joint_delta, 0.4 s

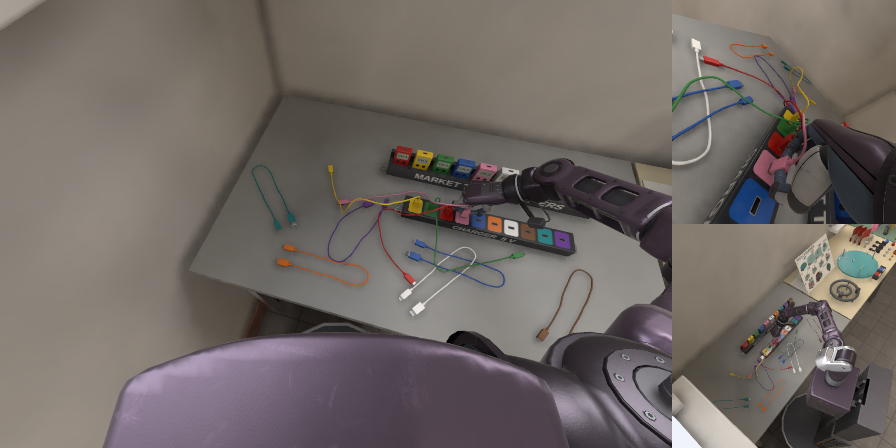R joints 58 65 -92 73 135 -47 -97, 447 -326 841, 6 3 -100, 29 96 4, 6, tips 14 25 91, 15 50 92, 5 38 53, -8 36 47, -18 35 43. Torso joints 731. Base. Head 0 63. Camera 112 -3 1432, 46 0 -89, 0 -100 0

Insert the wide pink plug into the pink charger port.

R502501497507492502508494t505527481i507475479m500500500r500500500l500500500 B500500500 E501500
